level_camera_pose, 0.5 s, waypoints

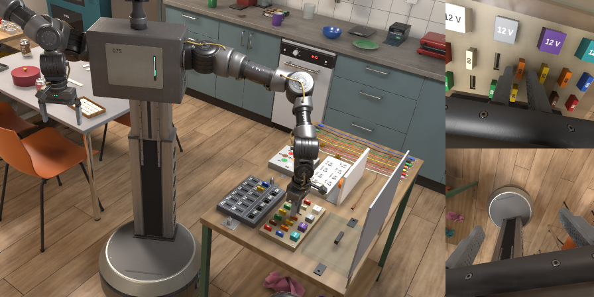R -513 813 1365, 0 100 0, -100 0 9, 110. L 342 1131 1302, 0 100 -1, -58 -1 -82, 22. Base. Camera 1169, 3 55 83, 100 -6 0
R372703591500600500400500509110 L586783575500600499442499418022 B500500500

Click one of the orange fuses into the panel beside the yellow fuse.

L586788575500600499442499418022
